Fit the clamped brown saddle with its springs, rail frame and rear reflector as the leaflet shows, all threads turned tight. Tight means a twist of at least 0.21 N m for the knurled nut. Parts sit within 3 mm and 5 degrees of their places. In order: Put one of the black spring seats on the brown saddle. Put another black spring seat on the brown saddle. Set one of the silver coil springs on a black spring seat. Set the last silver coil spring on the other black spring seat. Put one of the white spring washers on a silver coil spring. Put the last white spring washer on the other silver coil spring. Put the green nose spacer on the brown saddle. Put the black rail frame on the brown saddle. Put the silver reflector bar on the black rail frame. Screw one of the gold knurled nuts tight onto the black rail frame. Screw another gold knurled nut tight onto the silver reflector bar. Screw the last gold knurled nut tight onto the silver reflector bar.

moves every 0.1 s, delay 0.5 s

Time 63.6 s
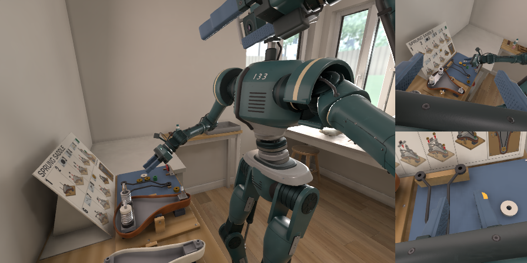C516 R438598443427557462454500589039e518564530 L512482341433532566571502571110e577533298

hold
hold
hold
R498505499
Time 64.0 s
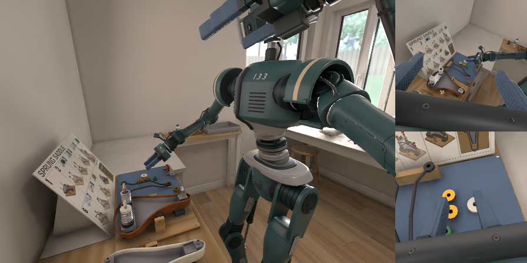C516 R434603460426557465458500591039e520556537 L512482341433533566571502571110e577533298

R496511498
R492520496
R491525496e499519484
R491522496
R494515497
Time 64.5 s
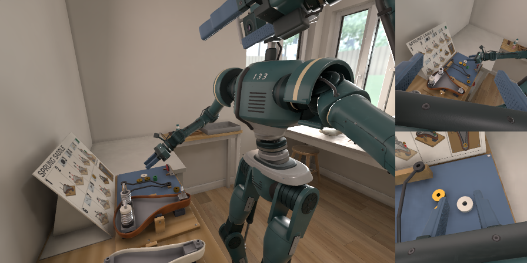C516 R433604463425557466459500591039e520555538 L512482341433533566571502571110e577533298

R497507499
hold
hold
R500500500500500500481
